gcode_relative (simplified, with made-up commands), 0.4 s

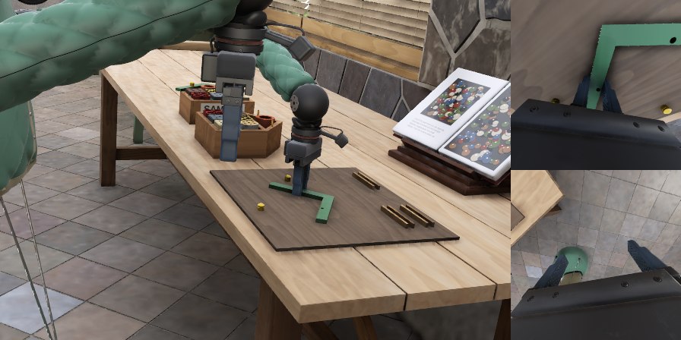R 639 -540 1076, 0 0 -100, 0 -100 0, 110. L 794 89 801, 0 0 -100, -43 -90 0, 23. Camera 662 -1408 1310, 2 95 -30, 100 1 9

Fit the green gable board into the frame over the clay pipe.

T1 G91 G1 X0.3 Y0.1 Z-0.2
T2 G91 G1 X-2.4 Y11.1 Z51.4 A0.0 B0.0 C0.0 S0.0
